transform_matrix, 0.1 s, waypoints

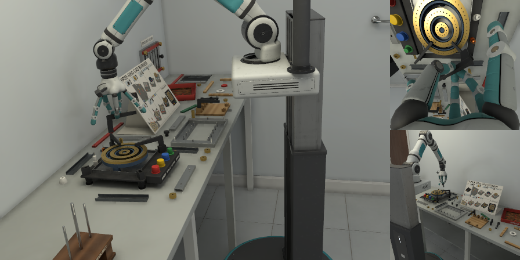R 611 76 210, -2 -2 -100, 42 -91 1, 4, tips 0 -10 146, 92 -30 145, 6 8 146, -6 8 146, -100 -32 140. Base. Camera 146 1563 735, 11 -92 -37, -99 -8 -8
matrix: 0.906 0.422 -0.019 0.611 0.422 -0.907 -0.015 0.076 -0.023 0.006 -1.000 0.210; gripper: 0.004; thumb: 0.000 -0.010 0.146; index: 0.092 -0.030 0.145; middle: 0.006 0.008 0.146; ring: -0.006 0.008 0.146; little: -0.100 -0.032 0.140
base: 0.000 0.000 0.000

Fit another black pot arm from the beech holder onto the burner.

matrix: 0.891 0.454 -0.015 0.654 0.453 -0.891 -0.012 0.157 -0.019 0.004 -1.000 0.213; gripper: 0.000; thumb: 0.000 0.007 0.135; index: 0.091 -0.030 0.145; middle: -0.006 -0.007 0.134; ring: 0.004 -0.005 0.136
base: 0.000 0.001 0.000
